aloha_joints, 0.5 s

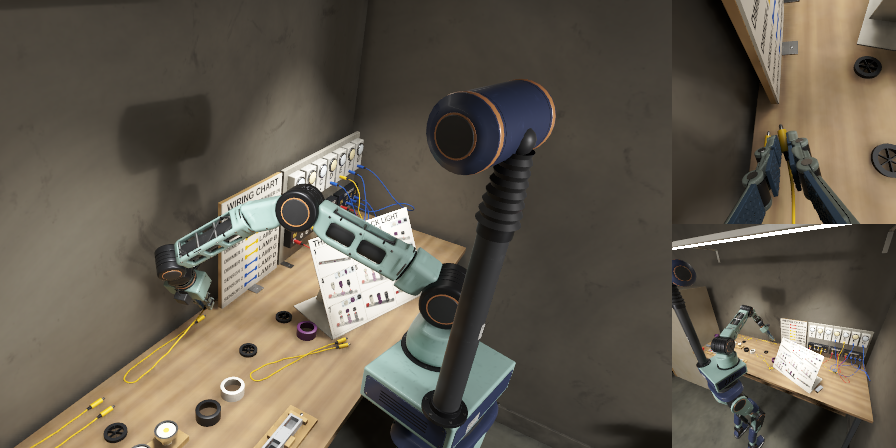R joints -23 65 13 65 -53 65 120, 649 171 100, 25 -51 -82, -89 -46 2, 10. Torso joints 425. Base. Camera -352 870 1036, 55 -68 -48, -74 -67 10
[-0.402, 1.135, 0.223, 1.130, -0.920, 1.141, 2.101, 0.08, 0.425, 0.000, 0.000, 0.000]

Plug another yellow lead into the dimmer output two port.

[-0.299, 0.802, 0.322, 1.431, -0.930, 0.998, 1.809, 0.00, 0.424, 0.000, 0.000, 0.000]
